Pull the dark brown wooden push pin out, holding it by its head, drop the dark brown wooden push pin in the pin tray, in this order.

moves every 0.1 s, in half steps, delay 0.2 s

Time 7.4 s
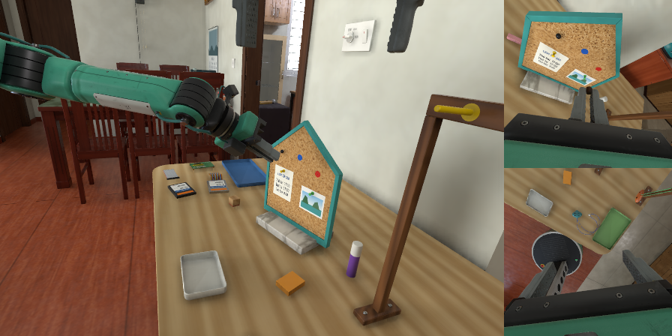C521 R510498309499600500587500450110e520465219 L511555397575560527560454435008e380513406

L435564446489500529500
L436566447489500529500
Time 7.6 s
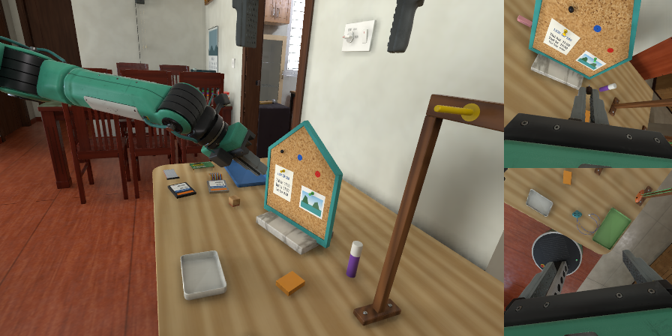C521 R510498309499600500587500450110e520465219 L504562391569568525565458436008e378515406

L436566450490500531500
L437566452490500528500
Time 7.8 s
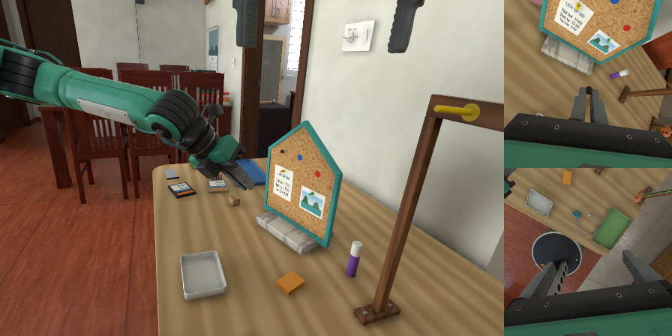C521 R510498309499600500587500450110e520465219 L497569385561576522569463438008e378516406

L440570452490500528500
L443574455490500528500
